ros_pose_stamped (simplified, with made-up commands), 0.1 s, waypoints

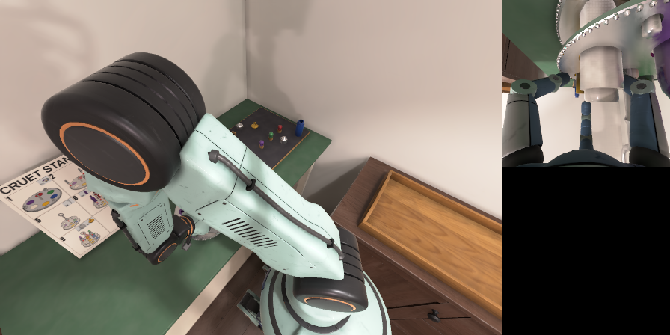R 315 -1 884, 14 -73 -67, 91 -18 38, 57, tips 0 -36 144, 31 17 146, -33 19 147. Base. Camera 22 152 1504, 41 -47 -78, -76 -65 0
pose: {position: {x: 0.3147, y: -0.0013, z: 0.8837}, orientation: {x: 0.749, y: 0.524, z: -0.167, w: 0.370}}
gripper: {position: 0.0571}
thumb: {thumb_x: 0.0000, thumb_y: -0.0363, thumb_z: 0.1445}
index: {index_x: 0.0309, index_y: 0.0170, index_z: 0.1461}
middle: {middle_x: -0.0330, middle_y: 0.0189, middle_z: 0.1465}
base: {forward: 0.0000, left: 0.0000, turn_left: 0.000}

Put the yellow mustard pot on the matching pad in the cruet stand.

pose: {position: {x: 0.3113, y: 0.0223, z: 0.9023}, orientation: {x: 0.750, y: 0.522, z: -0.165, w: 0.371}}
gripper: {position: 0.0743}
thumb: {thumb_x: 0.0000, thumb_y: -0.0517, thumb_z: 0.1475}
index: {index_x: 0.0389, index_y: 0.0231, index_z: 0.1473}
middle: {middle_x: -0.0331, middle_y: 0.0191, middle_z: 0.1465}
base: {forward: -0.0002, left: 0.0001, turn_left: 0.000}
